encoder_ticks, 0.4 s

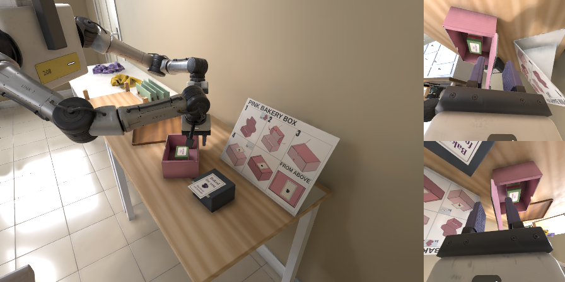R joints 66 12 -58 56 70 -92 -70, 653 -82 992, -8 25 -97, -96 -28 1, 40. L joints 47 39 -45 93 73 -84 -37, 570 215 992, 11 -41 -90, 96 27 0, 37. Torso joints 500. Base. Camera 876 -779 1449, -20 82 -53, 97 24 0
2795,2190,1387,2687,2846,1001,1250,40,2584,2496,1535,3103,2882,1097,1629,37,500,0,0,2048

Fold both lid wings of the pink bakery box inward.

2772,2175,1379,2664,2830,1034,1238,19,2569,2471,1520,3071,2861,1123,1617,19,500,0,0,2048
